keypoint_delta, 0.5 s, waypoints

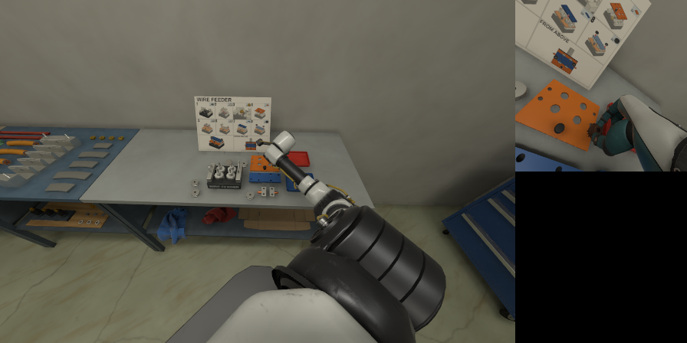R 105 615 650, 0 100 0, 14 0 99, 4, tips 15 33 124, 16 60 125, 7 45 63, -10 43 56, -22 41 51. Base. Head -43 47. Camera 675, 0 73 68, 100 0 0

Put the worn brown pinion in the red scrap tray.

R597499542499501507506501496t501512496i502488496m500500500r500499499l500500499 B500500500
